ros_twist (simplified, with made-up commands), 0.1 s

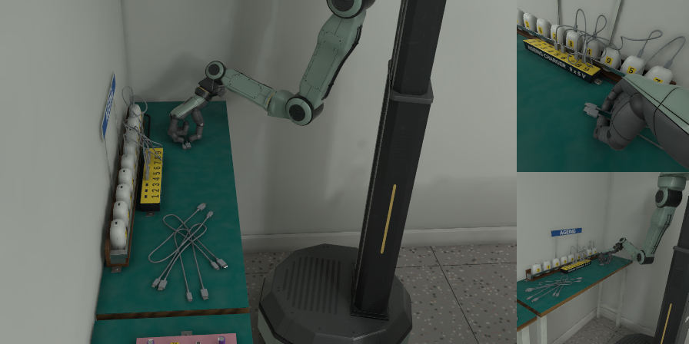R 578 -30 3, -11 35 -93, 90 42 5, 4, tips 22 39 129, 24 74 131, 8 52 90, -13 49 79. Base. Camera 91 1732 1114, 11 -82 -56, -99 -16 4

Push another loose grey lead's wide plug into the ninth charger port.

twist: {linear: {x: -0.002, y: 0.004, z: -0.010}, angular: {x: 0.00, y: 0.00, z: 0.00}}
gripper: {position: 0.004}
thumb: {thumb_x: 0.000, thumb_y: 0.000, thumb_z: 0.000}
index: {index_x: 0.000, index_y: 0.000, index_z: 0.000}
middle: {middle_x: 0.000, middle_y: 0.000, middle_z: 0.000}
ring: {ring_x: 0.000, ring_y: 0.000, ring_z: 0.000}
cmd_vel: {linear: {x: 0.000, y: 0.000}, angular: {z: 0.00}}
